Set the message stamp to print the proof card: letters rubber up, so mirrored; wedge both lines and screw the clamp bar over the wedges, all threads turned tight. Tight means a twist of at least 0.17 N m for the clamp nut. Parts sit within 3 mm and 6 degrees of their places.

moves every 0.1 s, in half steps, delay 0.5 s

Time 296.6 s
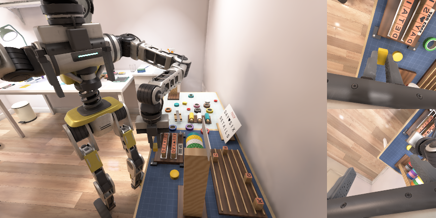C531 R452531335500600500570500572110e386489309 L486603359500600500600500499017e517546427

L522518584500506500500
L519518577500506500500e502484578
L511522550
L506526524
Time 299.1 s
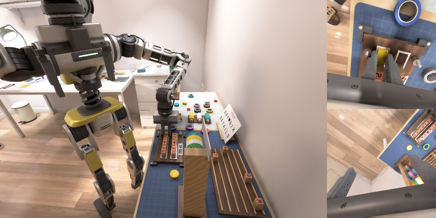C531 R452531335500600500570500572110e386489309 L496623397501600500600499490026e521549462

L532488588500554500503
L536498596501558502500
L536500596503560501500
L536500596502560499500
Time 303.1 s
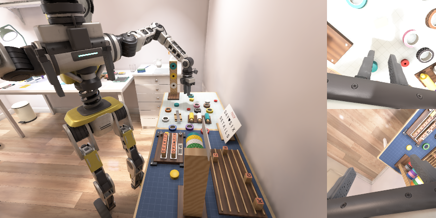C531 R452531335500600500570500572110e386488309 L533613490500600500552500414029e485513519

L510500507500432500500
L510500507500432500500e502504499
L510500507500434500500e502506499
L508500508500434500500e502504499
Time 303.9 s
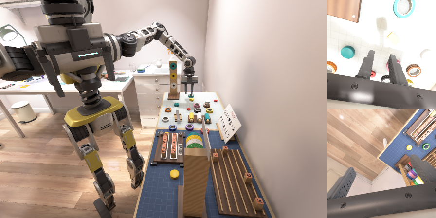C531 R452531335500600500570500572110e386489309 L537613494500600500600500507029e486513519

L508508508500438500500e505504498
L507516506500444500500
L504526505500462500500
L501534502500484500500
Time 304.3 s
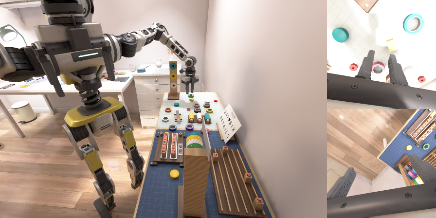C531 R452531335500600500570500572110e386489309 L538613495500600500587500549029e487513518

L501524502500496500500
hold
hold
hold
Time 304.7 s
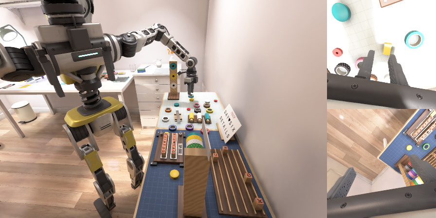C531 R452531335500600500570500572110e386489309 L541615497500600500552500586029e489515517

L500480500
L503466501
L508480509500504500500
L516506517500508500500
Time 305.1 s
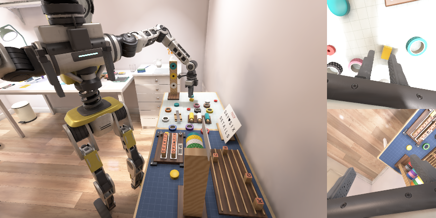C531 R452531335500600500570500572110e386489309 L541620497500600500548500588029e491516516

L512522512
L505524502
L501516502
hold
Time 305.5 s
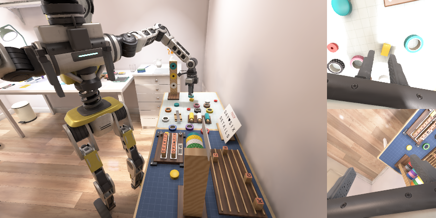C531 R452531335500600500570500572110e386489309 L541615497500600500549500587029e489514517

L500500500
hold
L500502500
L500520500
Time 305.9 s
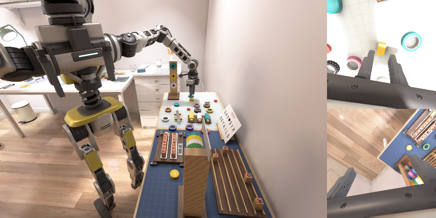C531 R452531335500600500570500572110e386489309 L543619499500600500551500586029e492516516

L499538498
L499540498
L502530499
L500516500
L500506500
hold
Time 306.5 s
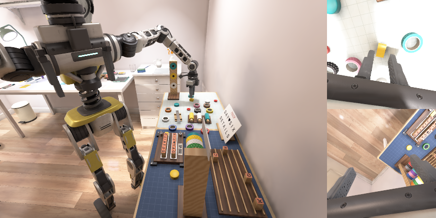C531 R452531335500600500570500572110e386489309 L543622499500600500551500586029e494518514

L500500500500500500471
hold
hold
hold
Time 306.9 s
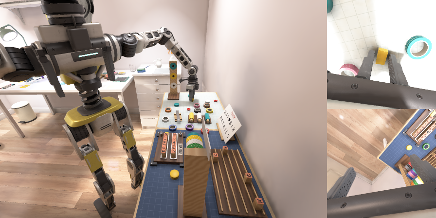C531 R452531335500600500570500572110e386489309 L543628499500600500551500586029e496520513

hold
hold
L500474500
L499446498
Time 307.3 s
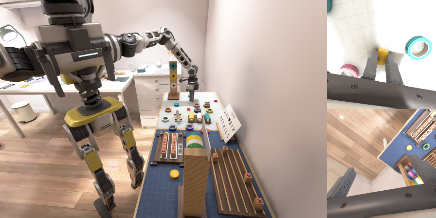C531 R452531335500600500570500572110e386489309 L543628499500600500551500586017e496520513

L494426485500504500500
L488422468500510500500e461476521
L478448440501520502500e477490512
L470482413501528502500
L465498402500530500500
L465500400498530501500
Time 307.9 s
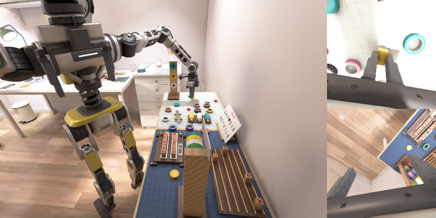C531 R452531335500600500570500572110e386489309 L543620499500600500552500586017e493517515

L464500402498532501500
L464502402500532500500
L465502402500532500500
L465500402498532501500
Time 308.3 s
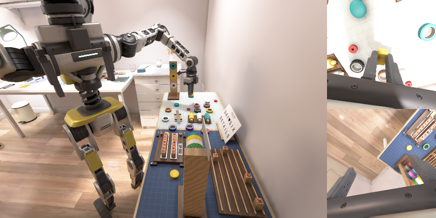C531 R452531335500600500570500572110e386489309 L537611481500600501567499574017e490515517

L464500402498530501500
L464500402500530500500
L465500402500532500500
L465500402500532500500
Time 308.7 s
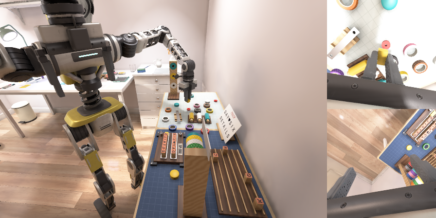C531 R452531335500600500570500572110e386489309 L529611462500600500582499558017e495517514

L465500402500530500500e549540428
L465500402498530501500e547532418
L466500403498530501500e540534412
L464500404500530500500
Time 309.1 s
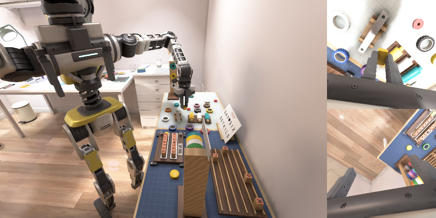C531 R452531335500600500570500572110e386489309 L522611440500600500593500537017e505525505

L466500408500530500500
L471502419500528500500
L480514445500518500500
L490522472498508501500
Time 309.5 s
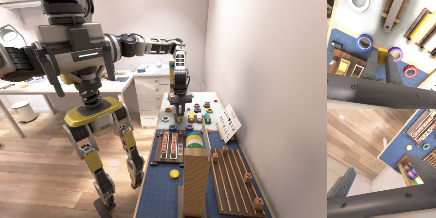C531 R452531335500600500570500572110e386489309 L514611418500600500599500513017e516534489

L496516491
hold
L500500500
L500500500502500499500
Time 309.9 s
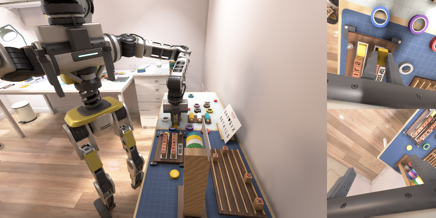C531 R452531335500600500570500572110e386489309 L507612399500600500600500492017e522541470

hold
hold
L500512496
L499524494
L499528494
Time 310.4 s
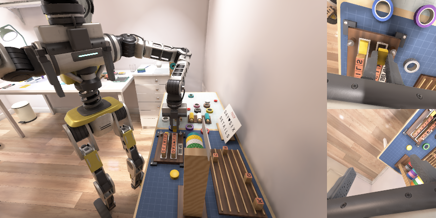C531 R452531335500600500570500572110e386489309 L506614397500600499599500490017e522543466

L499526498
L500522500
L500518500
L500516500
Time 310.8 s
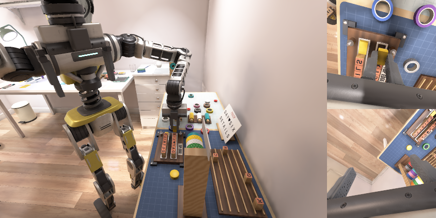C531 R452531335500600500570500572110e386489309 L506615396500600500599500490017e522544465

L500512500
L500506500
hold
hold
